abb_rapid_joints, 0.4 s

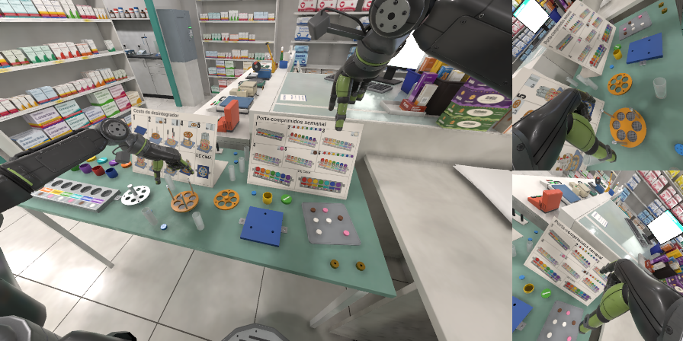R joints 118 27 -84 85 82 -91 57, 543 -97 379, -1 0 -100, 100 0 -1, 72, tips 15 -12 123, 15 105 124, 6 43 75, -10 40 66, -21 39 60. L joints 82 73 -81 85 113 -65 -46, 497 388 130, -1 0 -100, -61 79 0, 70, tips 15 11 123, 15 -104 124, 6 -43 74, -10 -40 66, -21 -39 59. Torso joints 453. Base. Camera 107 18 551, 74 14 -65, 19 -98 0
T_ROB_R: MoveAbsJ [117.6,27.5,-83.9,84.8,81.9,-91.1,56.8], vmax, fine, tool0;
T_ROB_R: g_MoveTo 71.6;
T_ROB_R: Set_thumb [15.1,-12.3,123.0];
T_ROB_R: Set_index [15.0,105.5,123.7];
T_ROB_R: Set_middle [6.2,43.3,74.7];
T_ROB_R: Set_ring [-9.9,40.0,66.1];
T_ROB_R: Set_little [-21.2,39.3,60.1];
T_ROB_L: MoveAbsJ [82.3,72.9,-80.7,84.5,113.3,-64.6,-46.2], vmax, fine, tool0;
T_ROB_L: g_MoveTo 70.1;
T_ROB_L: Set_thumb [15.0,11.3,123.0];
T_ROB_L: Set_index [15.1,-104.4,123.7];
T_ROB_L: Set_middle [5.8,-43.3,74.4];
T_ROB_L: Set_ring [-9.8,-40.2,66.2];
T_ROB_L: Set_little [-21.3,-39.2,59.4];
Set_torso [453.3];
Set_base [0.0,0.0,0.0];

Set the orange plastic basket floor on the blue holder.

T_ROB_R: MoveAbsJ [117.4,27.6,-84.0,85.1,81.8,-90.9,57.0], vmax, fine, tool0;
T_ROB_R: g_MoveTo 71.5;
T_ROB_R: Set_thumb [14.9,-12.0,123.1];
T_ROB_R: Set_index [15.4,105.6,124.2];
T_ROB_R: Set_middle [6.2,43.3,74.6];
T_ROB_R: Set_ring [-10.5,39.7,66.6];
T_ROB_R: Set_little [-20.9,39.4,60.1];
T_ROB_L: MoveAbsJ [80.1,73.1,-83.4,84.7,114.0,-59.6,-48.2], vmax, fine, tool0;
T_ROB_L: g_MoveTo 70.3;
T_ROB_L: Set_thumb [15.0,12.0,123.1];
T_ROB_L: Set_middle [5.8,-43.3,74.3];
T_ROB_L: Set_ring [-9.7,-40.0,66.4];
T_ROB_L: Set_little [-21.1,-39.2,59.3];
Set_torso [455.5];
